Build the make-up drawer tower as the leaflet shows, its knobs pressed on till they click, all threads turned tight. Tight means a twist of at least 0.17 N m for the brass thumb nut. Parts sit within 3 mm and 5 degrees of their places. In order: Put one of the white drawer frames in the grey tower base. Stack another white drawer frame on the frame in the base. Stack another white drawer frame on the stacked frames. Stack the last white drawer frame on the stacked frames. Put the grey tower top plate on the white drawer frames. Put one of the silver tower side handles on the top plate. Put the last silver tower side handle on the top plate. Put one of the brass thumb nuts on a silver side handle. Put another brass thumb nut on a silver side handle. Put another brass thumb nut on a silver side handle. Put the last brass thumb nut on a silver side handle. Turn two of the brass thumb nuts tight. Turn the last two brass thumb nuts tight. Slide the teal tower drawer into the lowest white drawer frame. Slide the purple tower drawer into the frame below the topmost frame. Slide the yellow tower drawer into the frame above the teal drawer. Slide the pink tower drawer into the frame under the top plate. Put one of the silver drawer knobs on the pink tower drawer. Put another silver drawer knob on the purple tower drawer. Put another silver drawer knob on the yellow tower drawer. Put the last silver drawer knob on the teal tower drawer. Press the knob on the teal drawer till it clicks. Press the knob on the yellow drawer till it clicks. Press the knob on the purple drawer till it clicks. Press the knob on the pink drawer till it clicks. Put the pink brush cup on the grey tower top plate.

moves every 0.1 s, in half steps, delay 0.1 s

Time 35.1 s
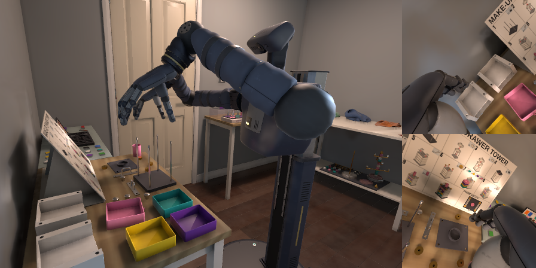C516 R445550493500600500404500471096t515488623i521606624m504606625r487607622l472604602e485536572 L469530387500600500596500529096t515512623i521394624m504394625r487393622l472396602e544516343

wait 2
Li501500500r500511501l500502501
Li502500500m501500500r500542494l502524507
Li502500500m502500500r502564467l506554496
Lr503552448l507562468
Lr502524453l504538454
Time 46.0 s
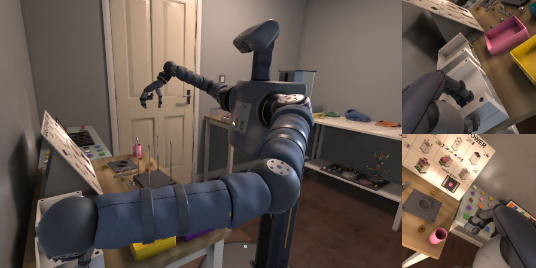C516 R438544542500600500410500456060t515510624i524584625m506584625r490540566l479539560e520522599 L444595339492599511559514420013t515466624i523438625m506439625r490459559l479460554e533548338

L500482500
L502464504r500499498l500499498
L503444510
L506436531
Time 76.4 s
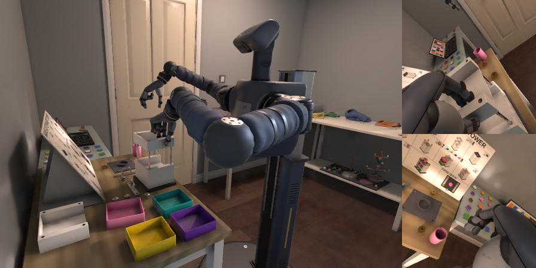C516 R438544542500600500410500456060t515510624i524584625m506584625r490540566l479539560e520522599 L468564449489599513560517422013t515467624i524440625m506440626r490458556l478458551e514533348

L501572498
L501562498500500500500
L501540498
L501522498
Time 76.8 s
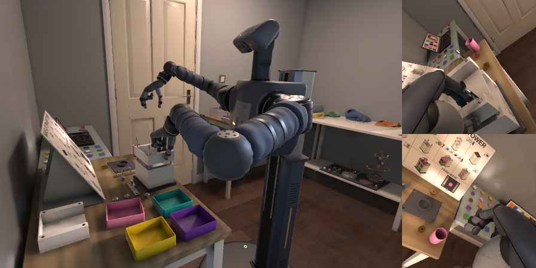C516 R438544542500600500410500456060t515510624i524584625m506584625r490540566l479539560e520522599 L468579449489599511560516421013t515467624i524440625m506440626r490458556l478458551e515540349

L500510500
hold
hold
hold
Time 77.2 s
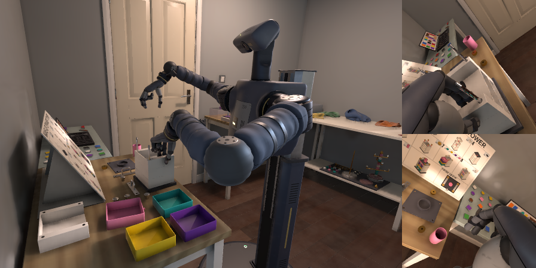C516 R438544542500600500410500456060t515510624i524584625m506584625r490540566l479539560e520522599 L468582449489599511560516421012t515467624i524440625m506440626r490458556l478458551e515542349

Lt501484495i499508497m500509496r500499500
Lt500494499i500503499m500503499
Lt500501500i500499500m500499500r500501500
Lt500502500i500498500m500498500r500501500
Lt500503500i500497500m500497500
Lt500504500i500496500m500496500
Lt500504500i500495500m500495500r500500503l501502502
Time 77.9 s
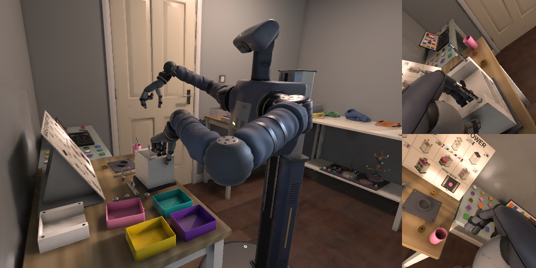C516 R438544542500600500410500456060t515510624i524584625m506584625r490540566l479539560e520522599 L468582449489599511560516421019t514471624i524437625m506437626r490458556l478458551e515542349

Lr500501504l500501502
Lr500501507l501502505
Lt501500500l500500504
L501498498r500501504l500501503
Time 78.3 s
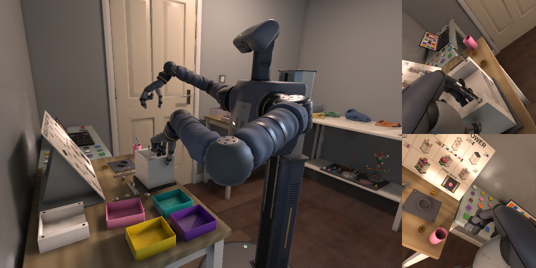C516 R438544542500600500410500456060t515510624i524584625m506584625r490540566l479539560e520522599 L468582449489599511560516421026t514474624i524433625m506432626r490459562l478460555e515542349

L501490498r500500502l500500502
L500476500r500500502
L500454500l501500502
L500434500
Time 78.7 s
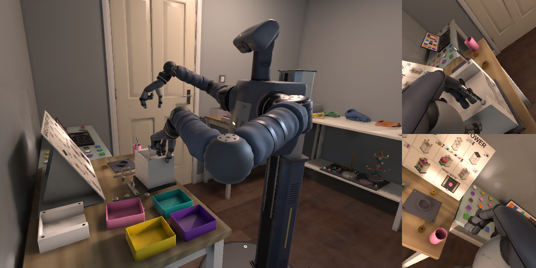C516 R438544542500600500410500456060t515510624i524584625m506584625r490540566l479539560e520522599 L468578449489599511560516422026t515474624i524432625m506432626r490460565l478460558e515540349

L498418496
L495414491t500502500i500498500m500498499l500500501
L483430471
L470454448m500499500
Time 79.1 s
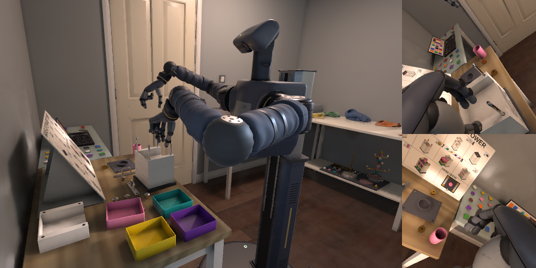C516 R438544542500600500410500456060t515510624i524584625m506584625r490540566l479539560e520522599 L467561448489599511560516421028t515474624i524432625m506431625r490460566l479461559e514532348

L456482427500502497500e532490472
L451502414
L448518412500504500500
L448528415
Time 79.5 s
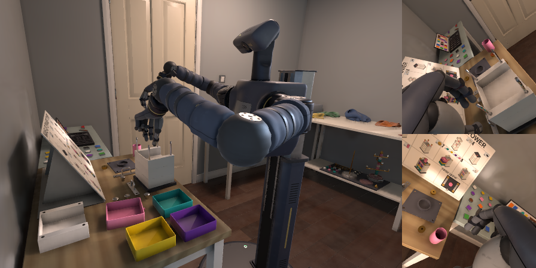C516 R438544542500600500410500456060t515510624i524584625m506584625r490540566l479539560e520522599 L458559432490599511559515421030t515476624i524431625m506431626r490460566l479461559e520529343

L449536416500502500500
L451542417498502499500
L453546418498502499500
L453548418500502500500
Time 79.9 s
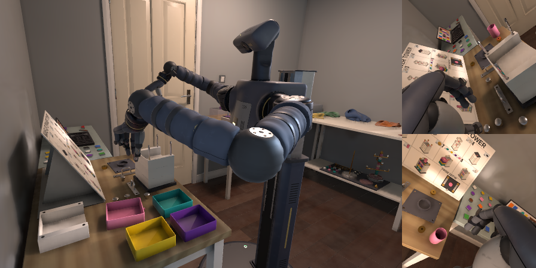C516 R438544542500600500410500456060t515510624i524584625m506584625r490540566l479539560e520522599 L447566414491599511557515419030t515476624i524431625m506431626r490460566l479461559e525535340

L453548418500502500500
L453548418500504500500
L451546420e486518512
L451548420498502499500e480512515
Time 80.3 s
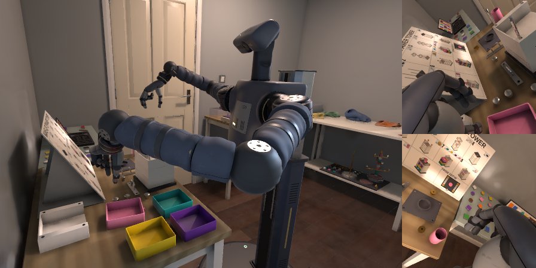C516 R438544542500600500410500456060t515510624i524584625m506584625r490540566l479539560e520522599 L437577397492599512556515418030t515476624i524431625m506431626r490460566l479461559e525541341

L451548420
L454546420498502499500
L459540429
L465534441499502502500
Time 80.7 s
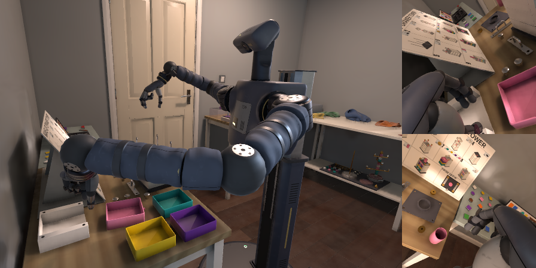C516 R438544542500600500410500456060t515510624i524584625m506584625r490540566l479539560e520522599 L427587380493599512555514418030t515476624i524431625m506431626r490460566l479461559e520544345

L474524459
L486516473
L493506487
hold
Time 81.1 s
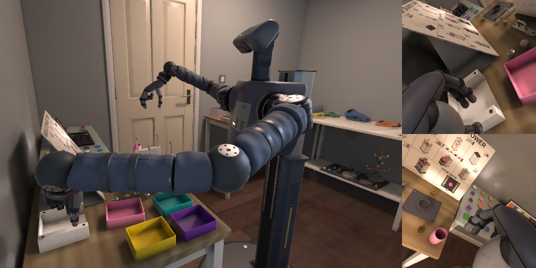C516 R438544542500600500410500456060t515510624i524584625m506584625r490540566l479539560e520522599 L422591372492599512554514417030t515476624i524431625m506431626r490460566l479461559e514546350

hold
hold
L499512502
L496526502
L493542502
